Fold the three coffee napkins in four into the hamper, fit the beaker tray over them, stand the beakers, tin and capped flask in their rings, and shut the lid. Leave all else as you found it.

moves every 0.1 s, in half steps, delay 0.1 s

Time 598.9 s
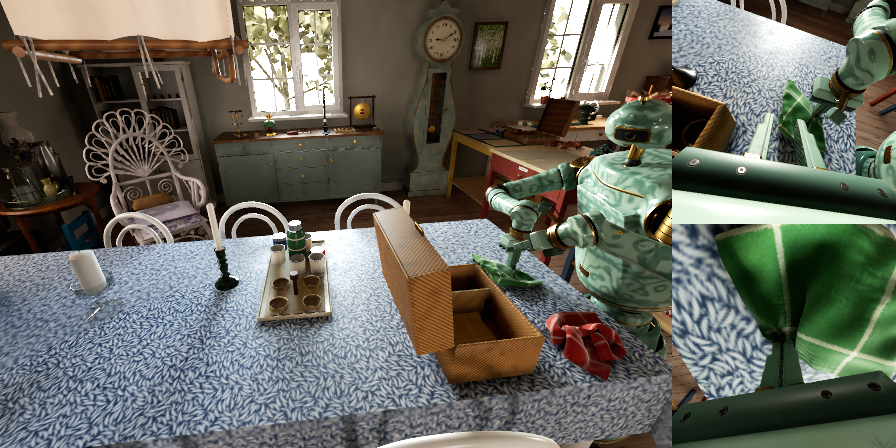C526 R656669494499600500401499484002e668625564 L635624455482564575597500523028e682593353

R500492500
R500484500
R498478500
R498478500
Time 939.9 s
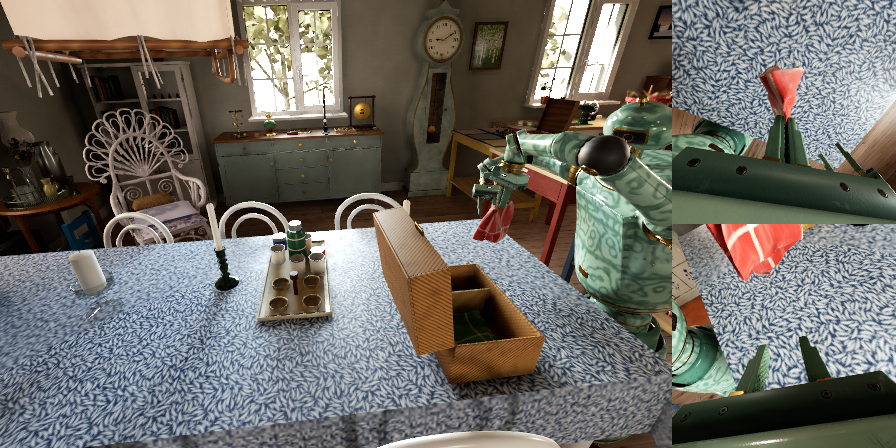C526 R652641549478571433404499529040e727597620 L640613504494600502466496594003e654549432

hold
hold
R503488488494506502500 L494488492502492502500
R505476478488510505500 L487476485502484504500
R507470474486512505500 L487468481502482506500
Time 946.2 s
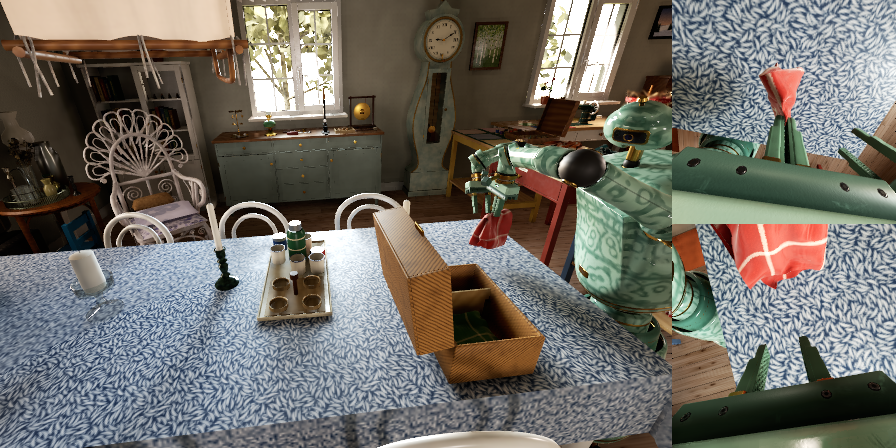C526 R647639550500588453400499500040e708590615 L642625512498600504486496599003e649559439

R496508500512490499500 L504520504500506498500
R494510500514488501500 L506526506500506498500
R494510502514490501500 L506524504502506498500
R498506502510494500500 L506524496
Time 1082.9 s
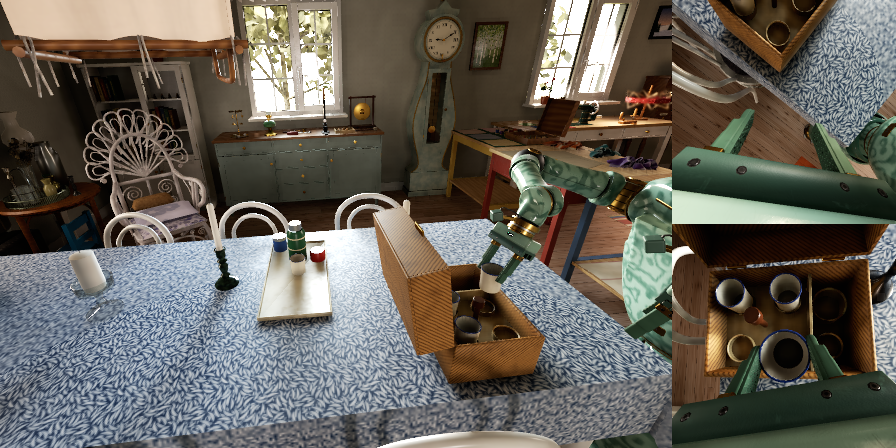C526 R595625421452587485471500596056e649573495 L635610360482594529585500553076e691579292

R498534496
R500534500
R500534502
R500520502
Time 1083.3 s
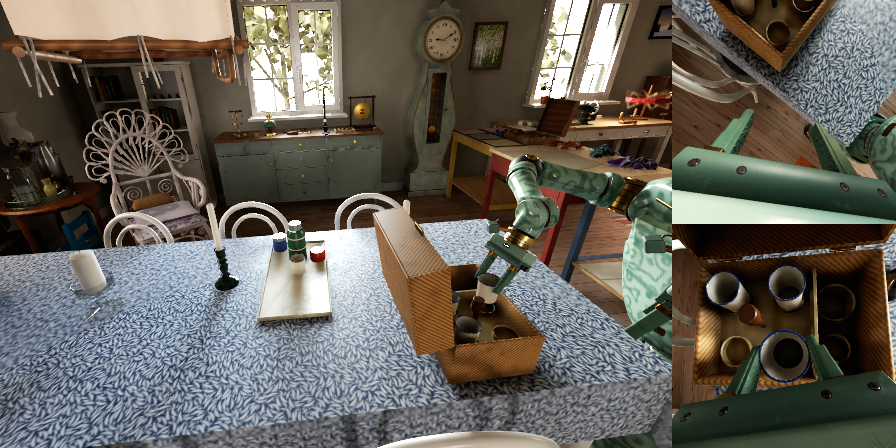C526 R594633420452587485471500596056e648577495 L636610359482594529585500553076e691579292

R502506500
hold
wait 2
R500502502
R498508502
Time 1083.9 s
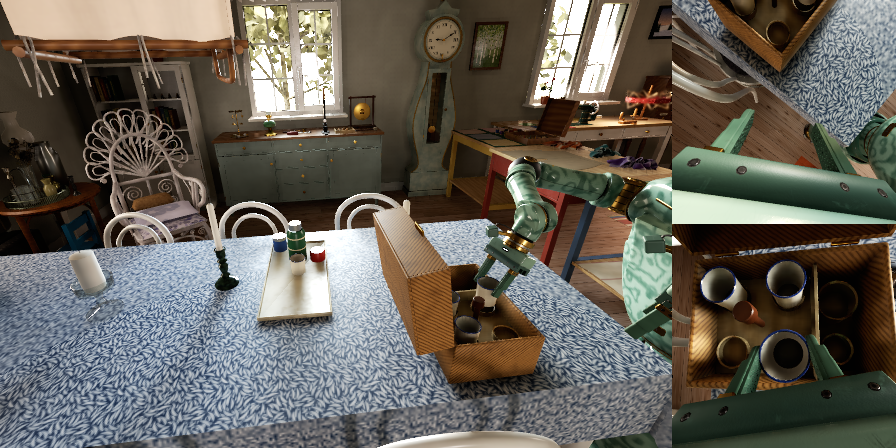C526 R594634420452587485471500596056e648578495 L636610359482594529585500553076e691579292

R498508502
R500506500
R502504500
R502504500
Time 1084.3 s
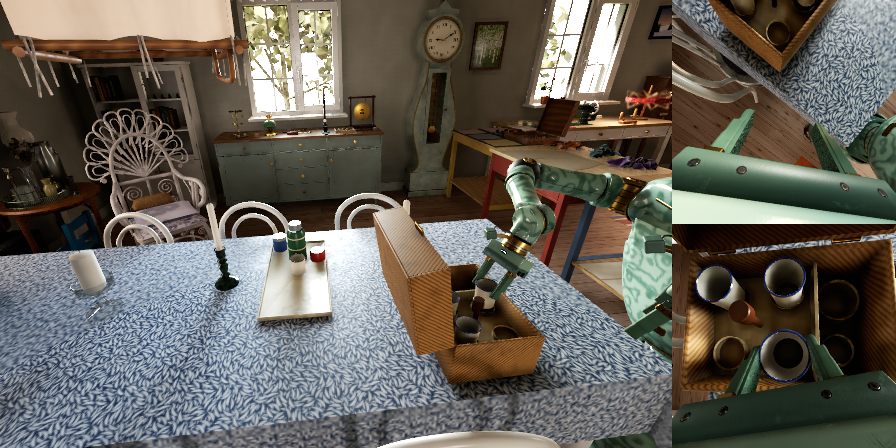C526 R594636421452587485471500596056e648579495 L636610359482594529585500553076e691579292

R500506500
R500506500
R502504500
R502504500
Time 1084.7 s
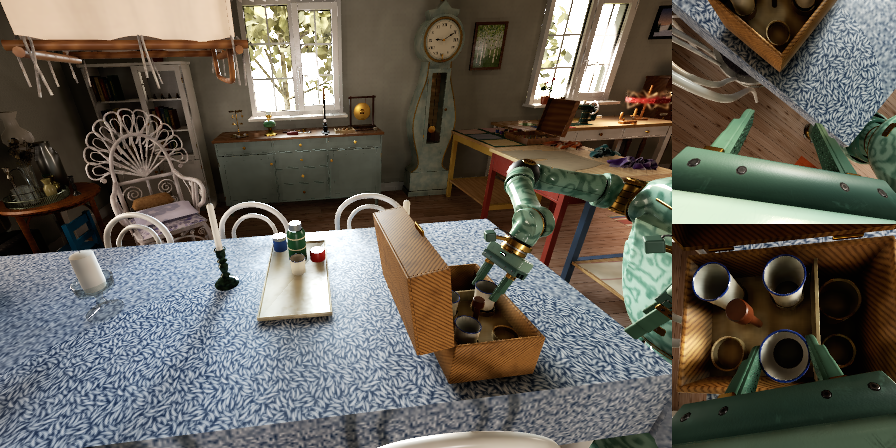C526 R594638421452587486471500596056e647580495 L635610359482594529585500553076e691579292

R502506500
R502506500
R502504500
R502504500
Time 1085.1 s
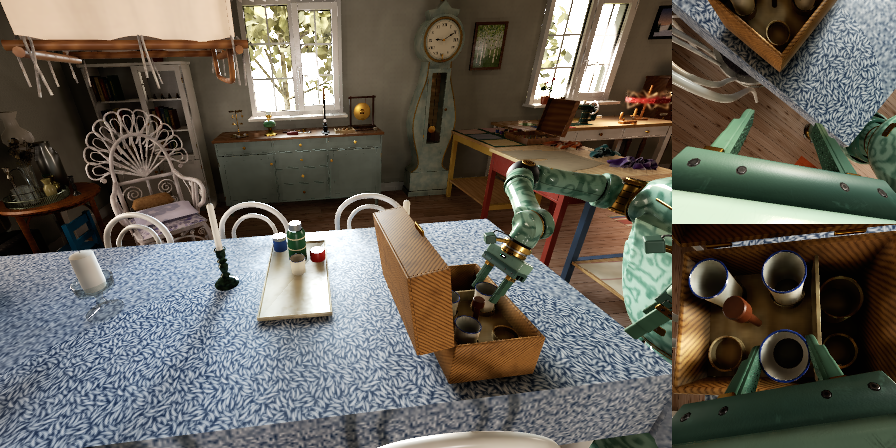C526 R594639421452587485471500596056e647581495 L636610359482594529585500553076e691579292

R500504500
R500504500
R502504502
R502506502
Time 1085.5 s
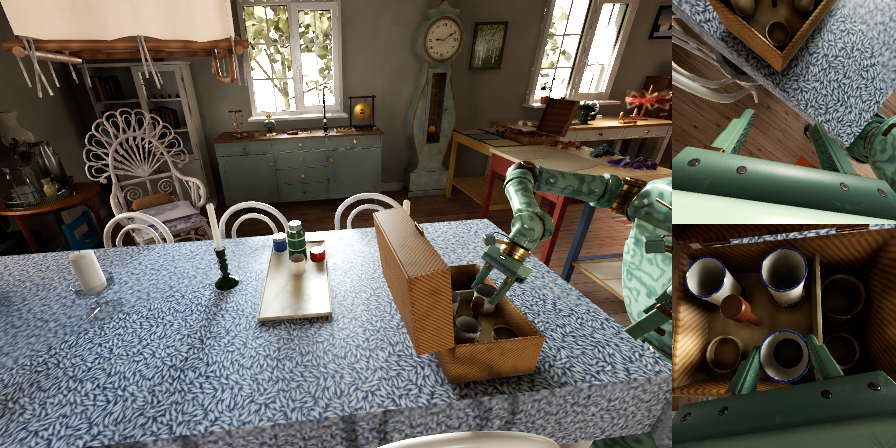C526 R594640420452587485471500596056e647581495 L635610359482594529585500553076e691579292

R502506500
R500506500
R502504500
R502498500
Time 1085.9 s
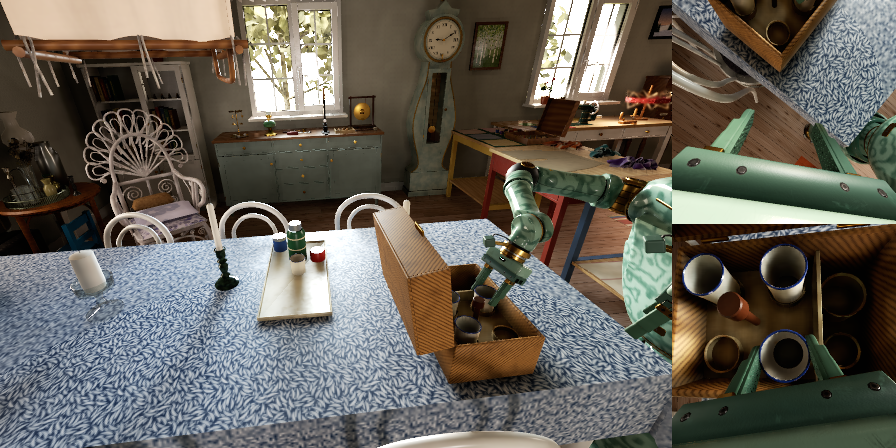C526 R594641421452587485471500596056e647582495 L636610359482594529585500553076e691579292

hold
R500498500
hold
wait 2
R502498500500500500510
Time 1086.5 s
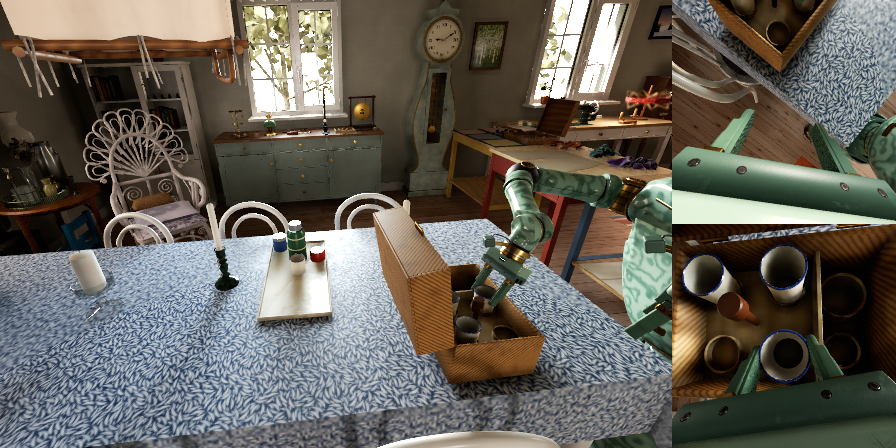C526 R594641420452587485471500596056e647582495 L636610359482594529585500553076e691579292

hold
hold
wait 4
R504488502
R506474504
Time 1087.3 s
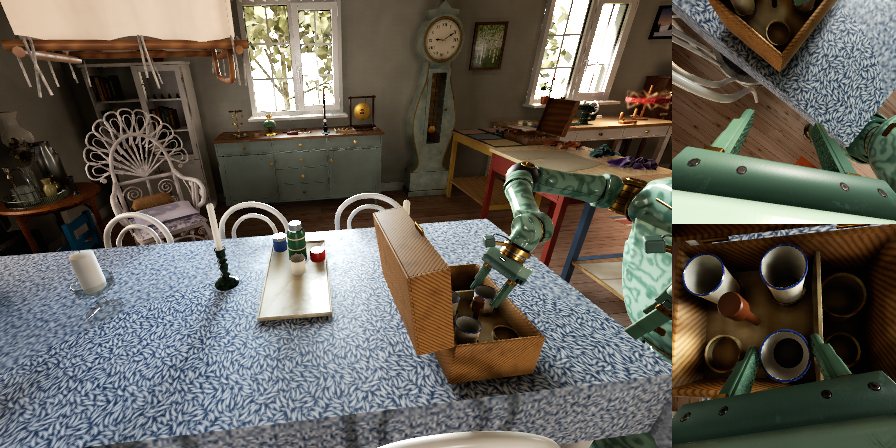C526 R594641420452587486471500596066e647581495 L636610359482594529585500553076e691579292

R508464504
R510462504500500500508
R513464513504498494500
R515464525505496486500
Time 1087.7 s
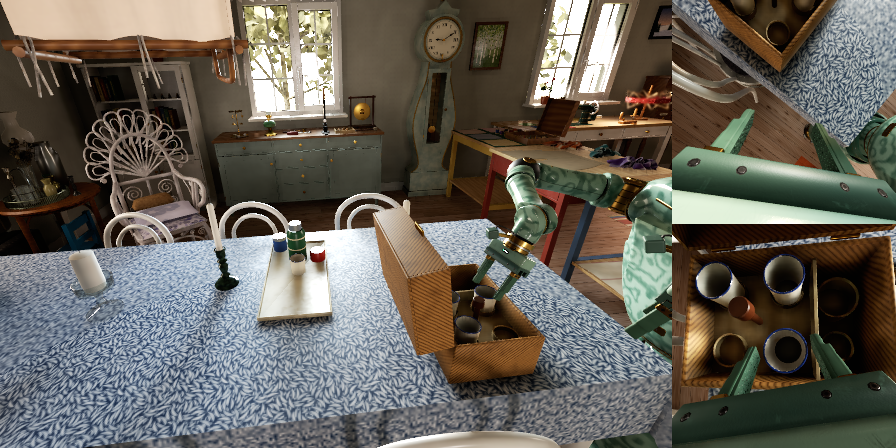C526 R596634421453587486471500596074e648577496 L636610359482594529585500553076e691579292

R518464535507496480500
R518462537507494478500
R514468537509494476500
R510474542511494475500
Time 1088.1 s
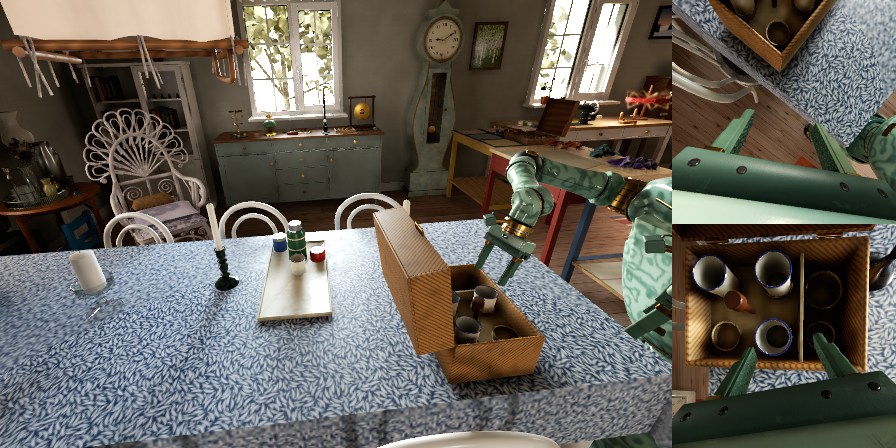C526 R599627428464593488468500595074e650573499 L636610359482594529585500553076e691579292

R508480544511494475500
R508480546509494478500
R508480544509494478500
R508480542509494476500
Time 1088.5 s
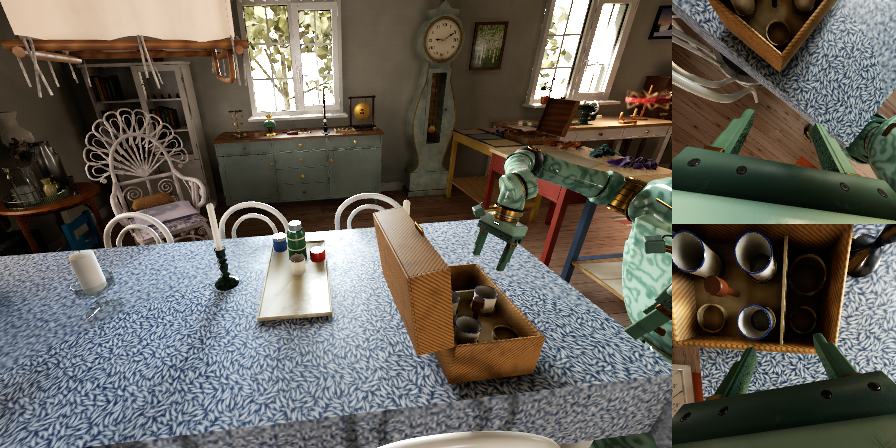C526 R601622438483598493463500593074e652570501 L636610359482594529585500553076e691579292

R505484530507496482500
hold
hold
R502500500
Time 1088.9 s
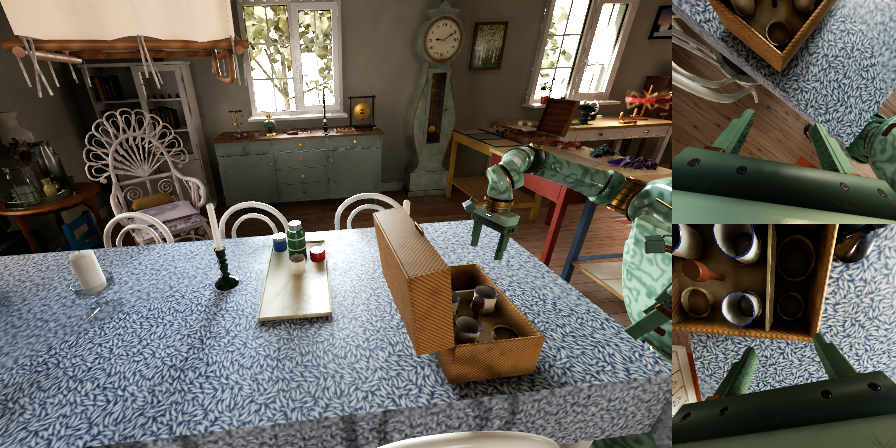C526 R602619443494600496460501592074e652569500 L636610359482594529585500553076e691579292

hold
R525496511502494500500
R555490526502482500500
R576484533500476502500
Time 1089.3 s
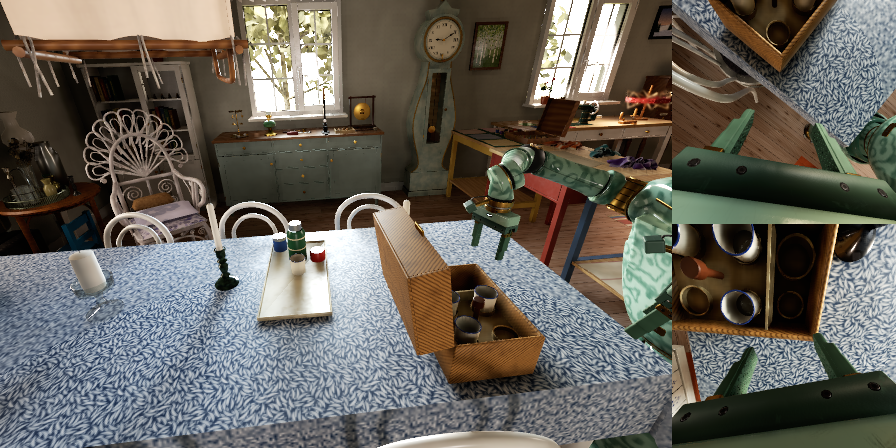C526 R604619443494600497459500591074e653569501 L635610359482594529585500553076e691579292

R580482534500476500500
R580484534502476498500
R580486534502474498500
R580486534500474500500
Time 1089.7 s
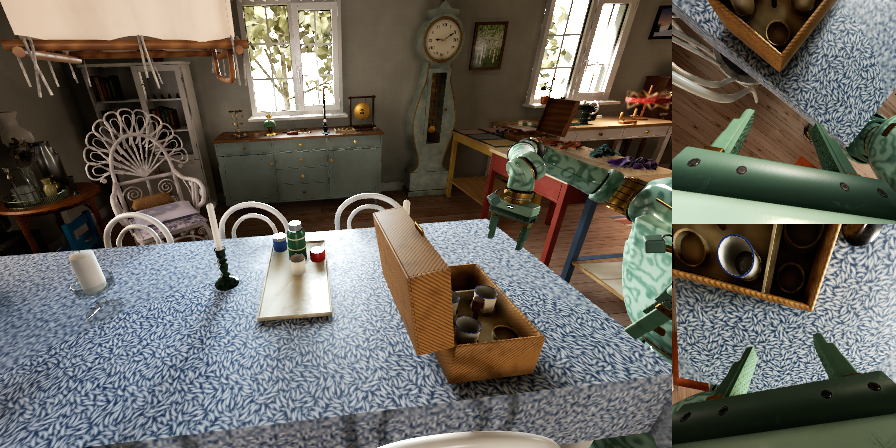C526 R620616450493600496443499582074e660567515 L636610359482594529585500553076e691579292

R580484534500476498500
R557488525502484498500
R525494511502492498500
hold
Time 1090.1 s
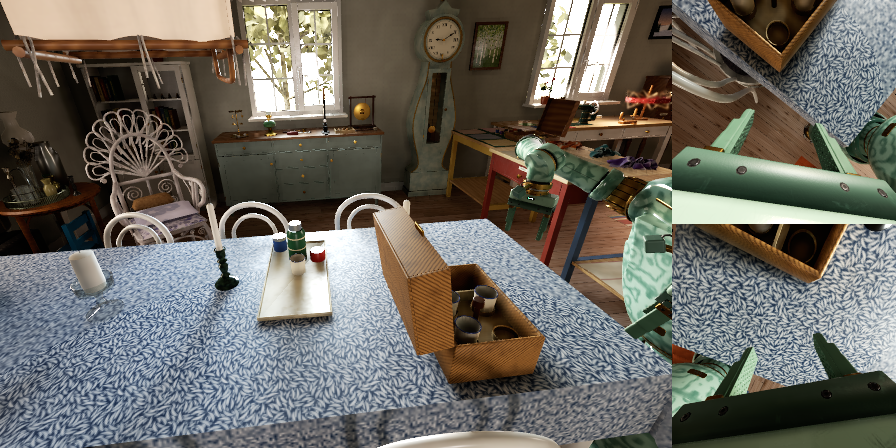C526 R635614457494600496431499572074e667566525 L636609360482594529585500553076e691579291

hold
R502500500
B500498500
B499495500
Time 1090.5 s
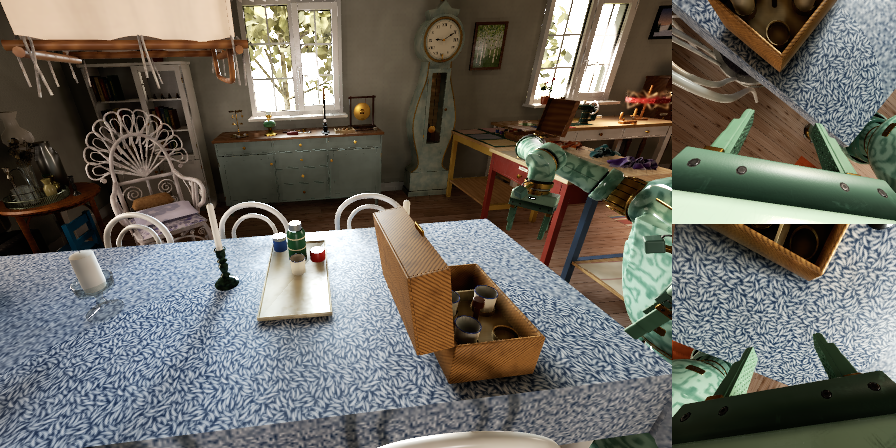C526 R635613457494600496430499571074e667566525 L636610359482594529585500553076e691579292

B498491500
B497486501
B497481501
B496476501
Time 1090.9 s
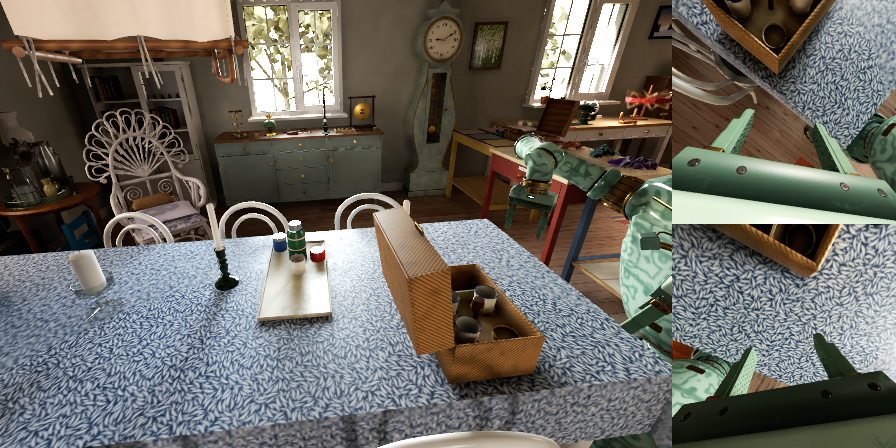C526 R636614461495600496430499571074e668566531 L636610364482594529584500554076e692579298

B495472501
B494468502
B494463502
B493459502
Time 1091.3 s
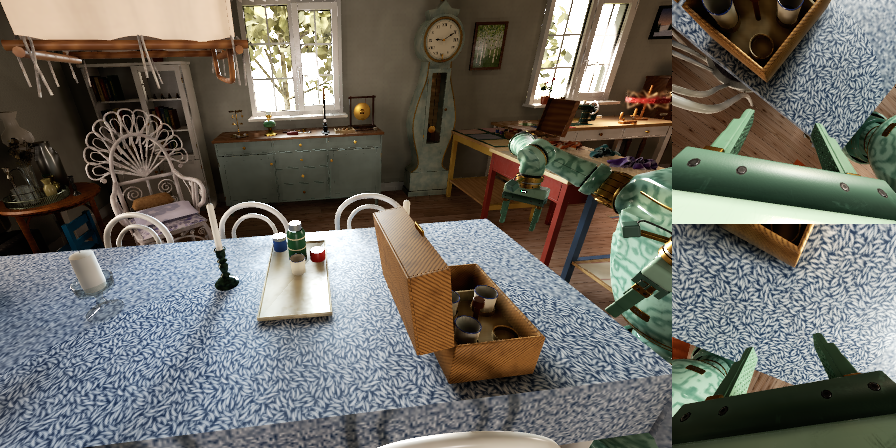C526 R637614472495600496430499571074e668566540 L637610374482594529584500554076e693579307

B492456502
B491453502
B491450502
B491447502
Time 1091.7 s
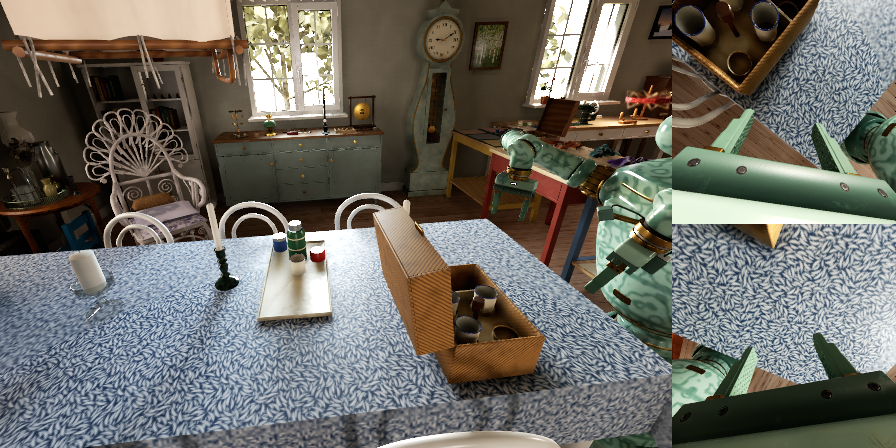C526 R638614490495600496429499571074e669566559 L640610393482594528584500554076e696579325

B490444503
B490442503
B489440503
B489438503
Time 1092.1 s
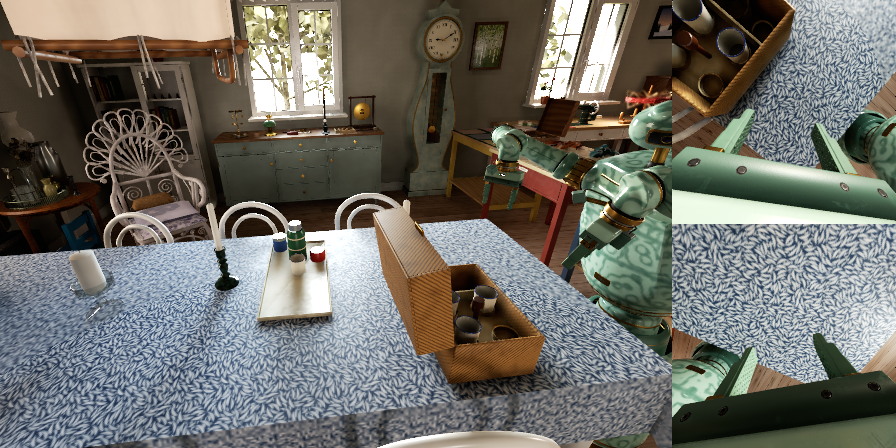C526 R640614513495600496429499570074e671566582 L642610416482594528584500555076e699579349

B489437502
B489436502
B489435503
B488435503
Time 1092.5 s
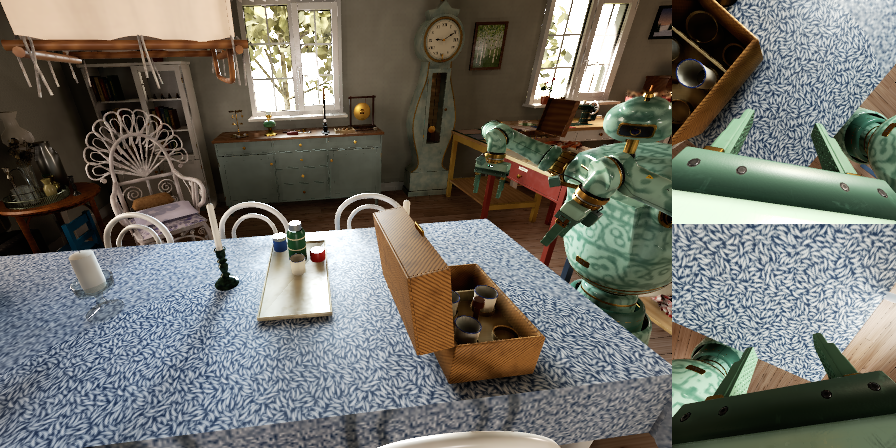C526 R642614540495600496428499570074e672566609 L644610442481594528583500556076e702579376

B488436503
B489436503
B489437503
B489438503
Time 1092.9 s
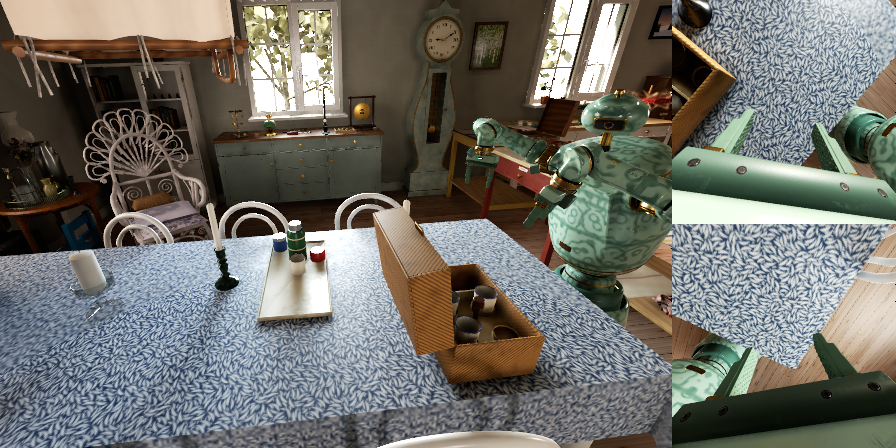C526 R644613570495600496428499569074e673566643 L647610473481594528583500556076e706579410

B489440503
B490442503
B490444502
B490446502
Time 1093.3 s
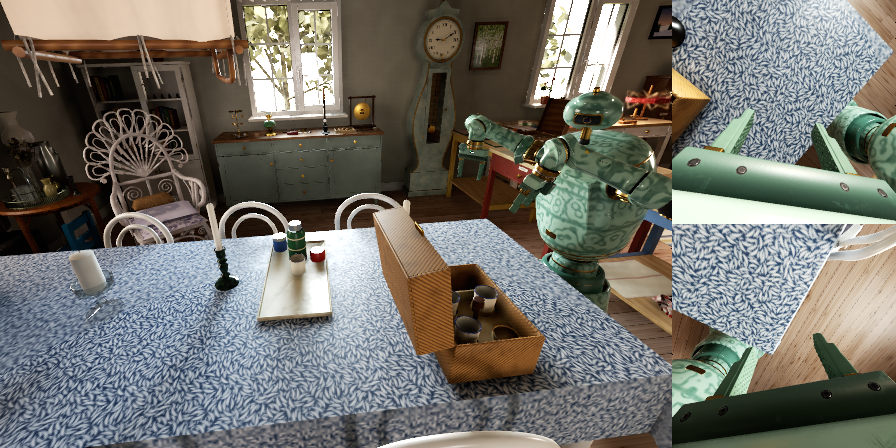C526 R645613592495600496427499568074e674566662 L649609495481594528582500557076e708579430

B491449502
B492452502
B492455502
B493459502
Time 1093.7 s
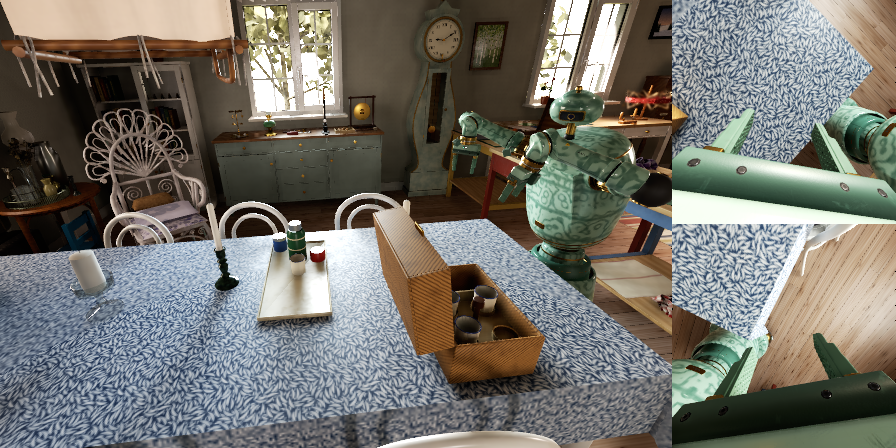C526 R646614614495600496427499568074e674566684 L651609517481594528582500558076e710579452

B494463502
B494467502
B494471501
B495476501
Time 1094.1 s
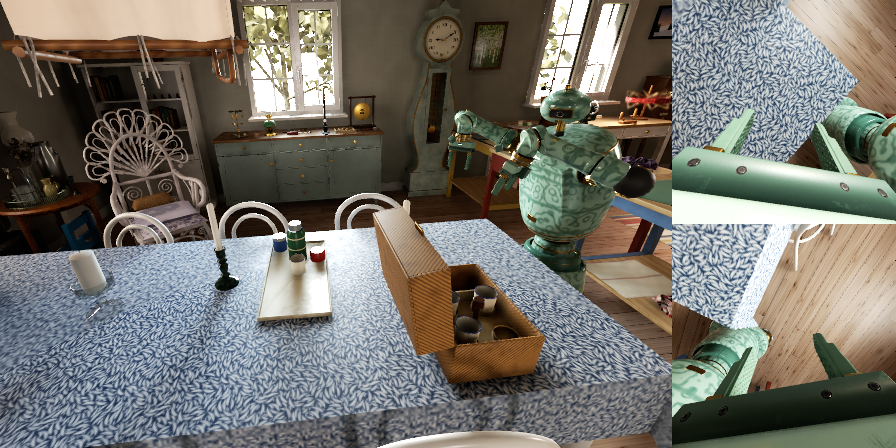C526 R646614632495600496426499567074e674566703 L652610534481594527581500558076e711579471

B497480501
B498484501
B498489500
B499494500
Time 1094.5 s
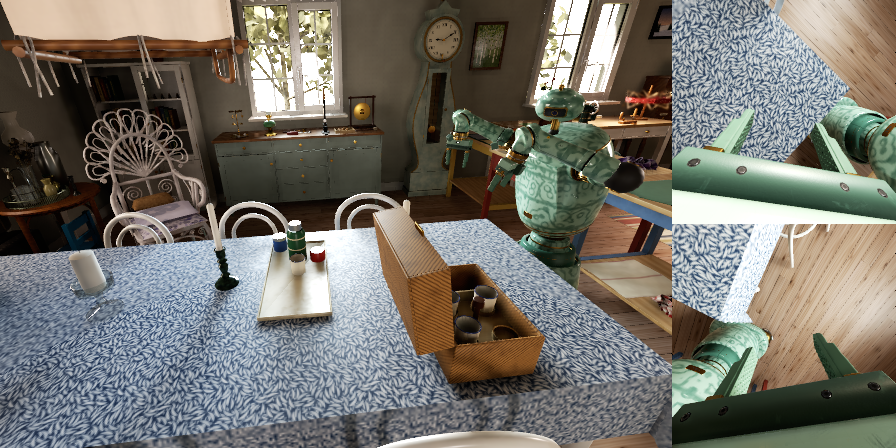C526 R646614639495600495426499567074e674566710 L652610542481594527581500558076e712579478

B500497501
B500495506
B501489514
B501482522
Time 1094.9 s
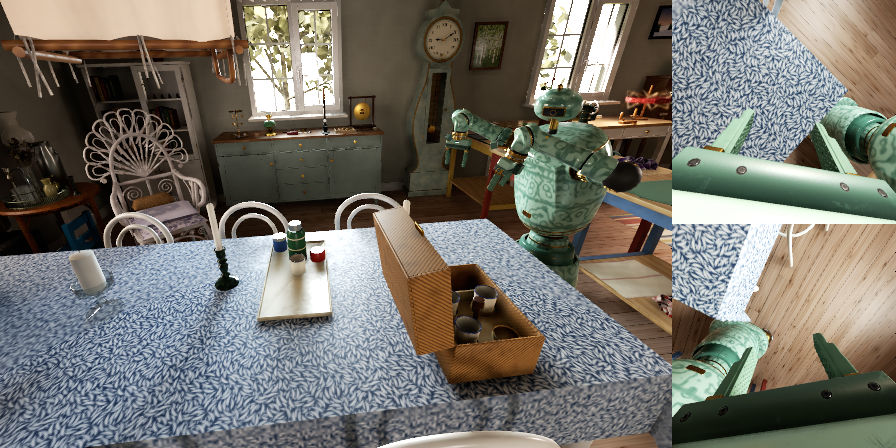C526 R646614640495600496425499567074e673566710 L653610543480594527581500559076e713579479

B502475529
B503469536
B504463543
B504458550
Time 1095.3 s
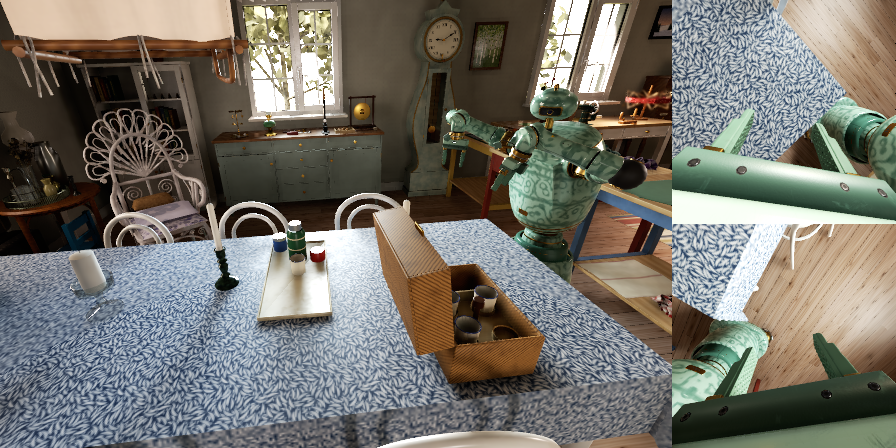C526 R641614640495600495419499559074e659566712 L657610543478594525575500567076e725579487

B505452556
B506447562
B507443567
B507439571
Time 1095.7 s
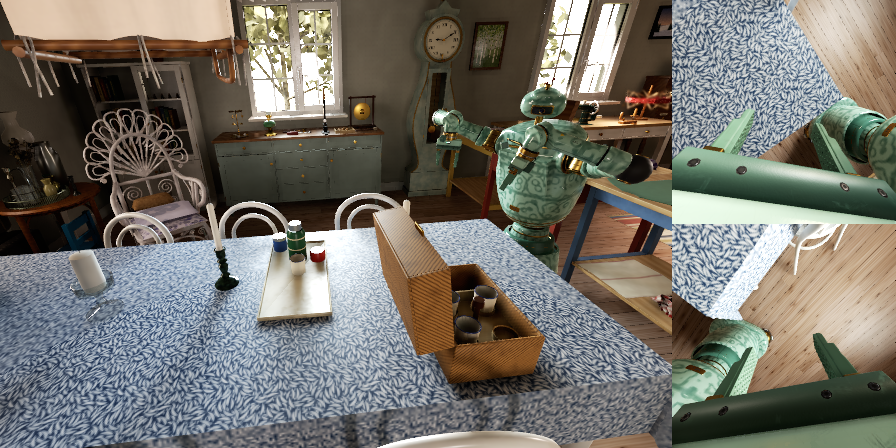C526 R632613637496600494410499544074e636566712 L664609546474594521562500579076e741579502

B508436575
B509433578
B509431581
B509429583
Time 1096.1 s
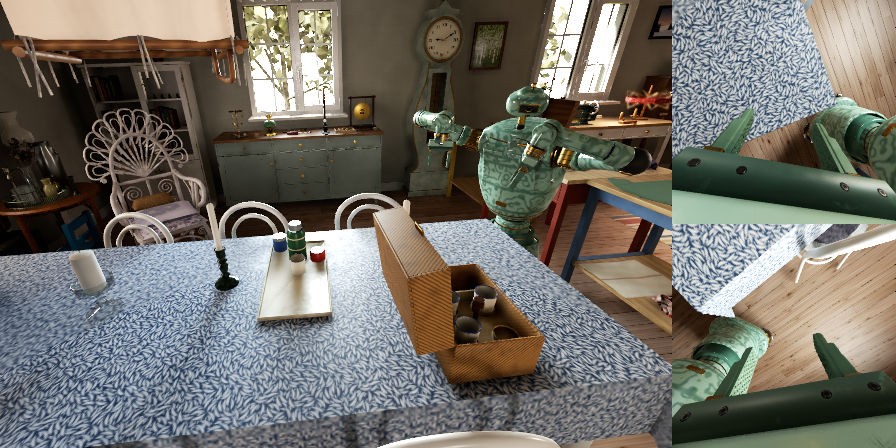C526 R622613633497600494403499526074e614566708 L672609549470594515545500589076e754579519

B509428584
B510429584
B510429583
B509430582
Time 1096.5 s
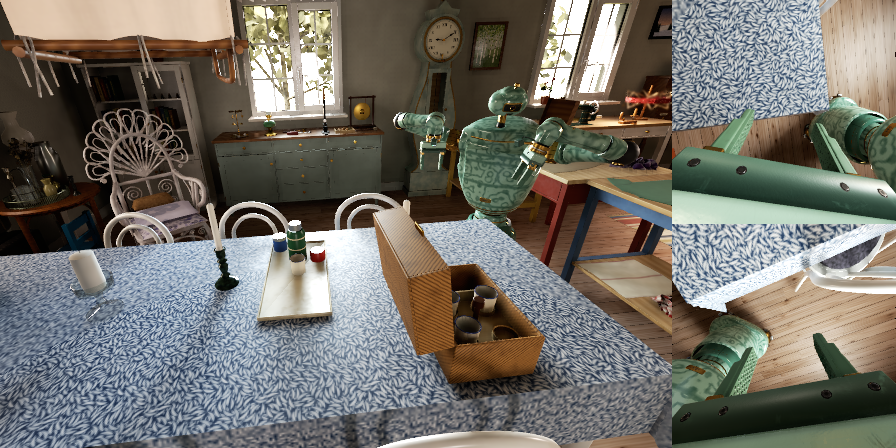C526 R611613625499600493400499501074e585566695 L680609557467594507522500598076e768579548

B509431580
B509433577
B508437574
B507440571
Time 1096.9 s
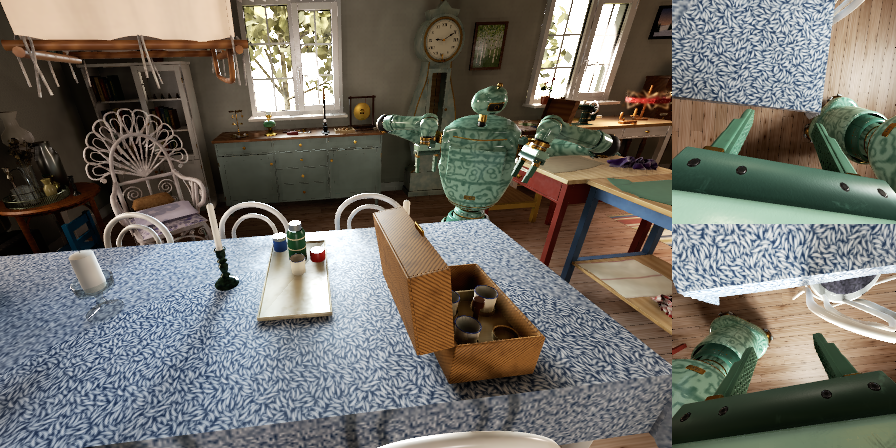C526 R602613615501600493403499477074e560566677 L686609565466594499498500600076e773579577

B506444566
B506448560
B505453555
B504459549
